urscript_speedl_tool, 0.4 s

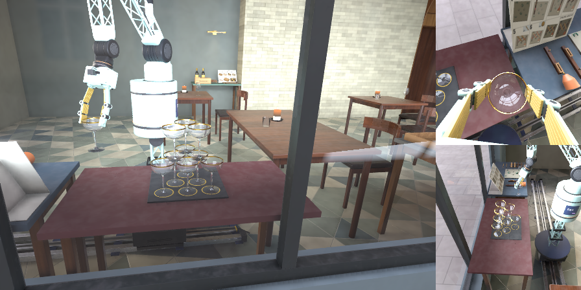R -561 293 1196, -14 92 -36, -95 -1 33, 97. Base. Camera 1340, 1 31 95, 100 -3 0

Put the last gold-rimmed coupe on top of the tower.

speedl(in_tool([0.040, -0.206, -0.122, 0.13, 0.00, -0.32]), a=5)
rq_move(129)
set_base([0.000, 0.000, 0.000])
